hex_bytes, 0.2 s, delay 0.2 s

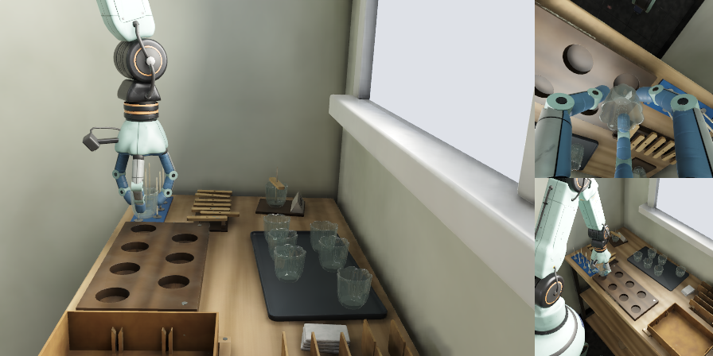R -214 311 967, 0 100 0, -5 0 100, 40, tips 0 -28 146, 22 14 145, -25 14 146. Base. Camera 390, 1 26 97, 100 -4 0

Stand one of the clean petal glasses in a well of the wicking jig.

800800800800800800D34800800800800800800800800800800800800
